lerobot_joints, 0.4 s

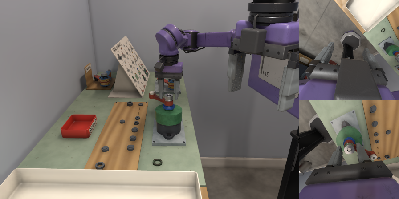R joints 80 48 107 115 -47 -127 -136, 442 -153 155, 0 0 -100, 92 -39 0, 45. L joints 151 68 61 118 72 134 -158, 374 282 332, 0 0 -100, 38 -92 0, 94. Torso joints 779. Base. Camera 616 648 500, -11 -91 -41, -99 14 -3
{"right_j1.pos": 80.2, "right_j2.pos": 47.8, "right_j3.pos": 106.8, "right_j4.pos": 115.4, "right_j5.pos": -46.8, "right_j6.pos": -126.8, "right_j7.pos": -135.7, "right_grip.pos": 48, "left_j1.pos": 151.0, "left_j2.pos": 68.0, "left_j3.pos": 61.4, "left_j4.pos": 118.1, "left_j5.pos": 72.4, "left_j6.pos": 134.1, "left_j7.pos": -158.2, "left_grip.pos": 100, "t1.pos": 779.2, "forward.pos": 0.0, "left.pos": 0.0, "turn_left.pos": 0.0}

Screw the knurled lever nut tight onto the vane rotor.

{"right_j1.pos": 78.6, "right_j2.pos": 47.4, "right_j3.pos": 108.9, "right_j4.pos": 115.5, "right_j5.pos": -46.1, "right_j6.pos": -129.1, "right_j7.pos": -145.1, "right_grip.pos": 23, "left_j1.pos": 151.3, "left_j2.pos": 67.8, "left_j3.pos": 61.5, "left_j4.pos": 117.8, "left_j5.pos": 72.4, "left_j6.pos": 134.6, "left_j7.pos": -158.7, "left_grip.pos": 100, "t1.pos": 776.4, "forward.pos": 0.0, "left.pos": 0.0, "turn_left.pos": 0.0}
